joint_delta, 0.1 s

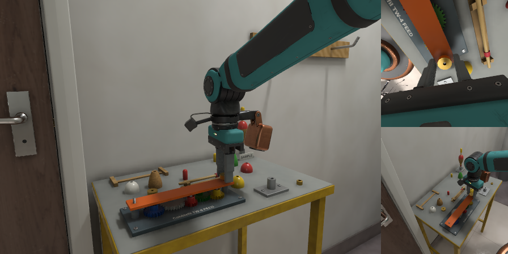R joints -28 -5 116 0 69 97, 523 243 59, 0 0 -100, 94 35 0, 36. Camera -78 287 289, 98 7 -17, 6 -100 -2

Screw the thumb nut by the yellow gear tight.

R499500501499499148500
